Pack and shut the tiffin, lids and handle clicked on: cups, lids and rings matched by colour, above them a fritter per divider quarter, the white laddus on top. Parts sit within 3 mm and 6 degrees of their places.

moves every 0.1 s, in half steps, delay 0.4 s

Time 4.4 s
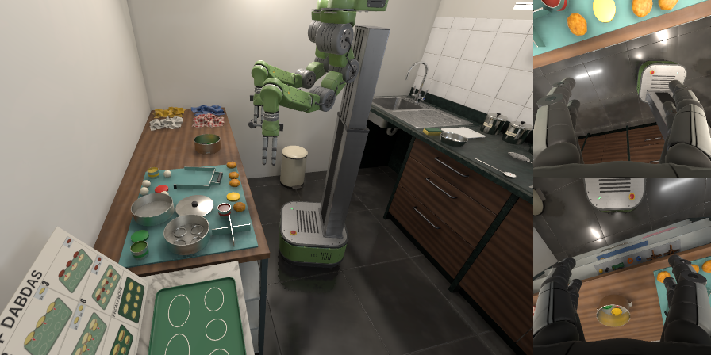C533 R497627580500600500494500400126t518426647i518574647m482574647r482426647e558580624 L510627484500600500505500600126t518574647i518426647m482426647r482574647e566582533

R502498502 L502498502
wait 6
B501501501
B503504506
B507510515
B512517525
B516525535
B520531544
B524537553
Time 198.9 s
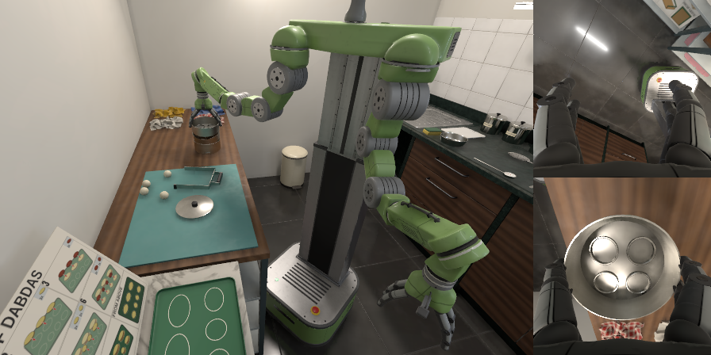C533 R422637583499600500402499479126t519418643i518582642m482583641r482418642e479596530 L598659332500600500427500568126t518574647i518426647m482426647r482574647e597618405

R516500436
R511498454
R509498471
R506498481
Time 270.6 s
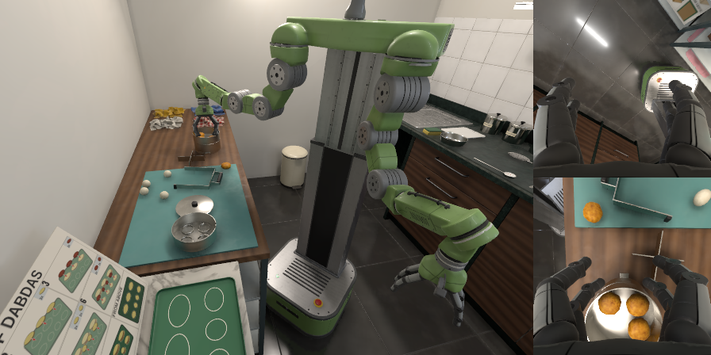C533 R428645568514593466408499462086t519449647i518551647m482540647r482464647e476589537 L612659344500600500420500561126t518574647i518426647m482426647r482574647e604617418

R535514472500432498500
R533512472500432498500
R531514472500430500500
R531514472500430500500
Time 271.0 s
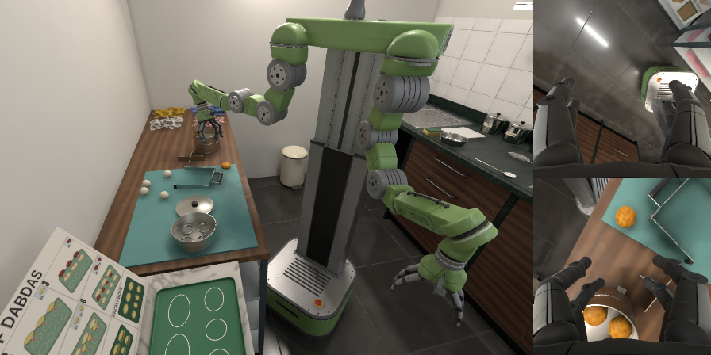C533 R436648561530593479443500418086t519449647i518551647m482540647r482465647e479587528 L612659344500600500420500561126t518574647i518426647m482426647r482574647e604617418

R533514472500432500500
R533516470500432500500e548526450
R532518468500432498500e555540451
R532518466500432498500
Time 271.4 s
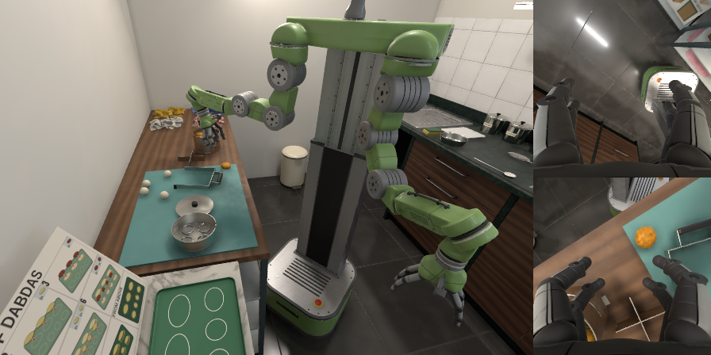C533 R443652556537593497491500400086t519449647i518551647m482540647r482465647e486589518 L612659344500600500420500561126t518574647i518426647m482426647r482574647e604617418

R532518466500434500500
R534518466500438500500
R532518468500446498500
R525514475500462498500
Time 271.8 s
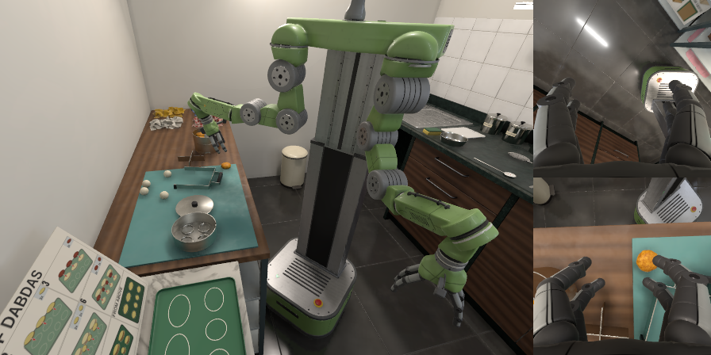C533 R449655550534593515540500408086t519449647i518551647m482540647r482465647e498595507 L612660344500600500420500561126t518574647i518426647m482426647r482574647e604618418

R516510482500476498500
R509506491498486500500
R505504495498492500500
R506504497500496500500
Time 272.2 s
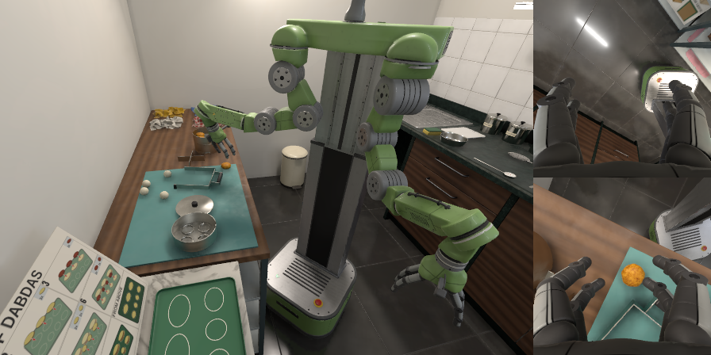C533 R455658543526593527572501431086t519449647i518551647m482540647r482465647e511599500 L612660344500600500420500561126t518574647i518426647m482426647r482574647e604618418

R504502498
hold
hold
hold
